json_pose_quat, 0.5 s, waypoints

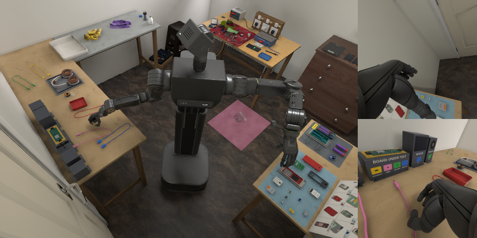R 78 -662 38, 48 -17 -86, -35 -94 0, 11, tips 14 23 91, 14 56 91, 6 37 62, -8 34 55, -18 32 50. L 392 411 344, 0 0 -100, -100 0 0, 81, tips 13 10 103, 18 -89 104, 3 -90 105, -11 -90 102, -24 -88 86. Base. Camera 898 -75 1213, -62 -1 -79, -6 100 4
{"right": {"position": [0.078, -0.662, 0.038], "rotation": [0.045, 0.949, -0.170, 0.261], "gripper": 0.011, "thumb": [0.014, 0.023, 0.091], "index": [0.014, 0.056, 0.091], "middle": [0.006, 0.037, 0.062], "ring": [-0.008, 0.034, 0.055], "little": [-0.018, 0.032, 0.050]}, "left": {"position": [0.392, 0.411, 0.344], "rotation": [0.001, 0.706, -0.708, 0.000], "gripper": 0.081, "thumb": [0.013, 0.010, 0.103], "index": [0.018, -0.089, 0.104], "middle": [0.003, -0.090, 0.105], "ring": [-0.011, -0.090, 0.102], "little": [-0.024, -0.088, 0.086]}, "base": [0.000, 0.000, 0.000]}

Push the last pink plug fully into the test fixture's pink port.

{"right": {"position": [0.100, -0.699, 0.056], "rotation": [0.093, 0.900, -0.345, 0.250], "gripper": 0.014, "thumb": [0.014, 0.021, 0.091], "index": [0.014, 0.058, 0.091], "middle": [0.006, 0.037, 0.063], "little": [-0.017, 0.032, 0.049]}, "left": {"rotation": [0.001, 0.706, -0.708, -0.001]}}
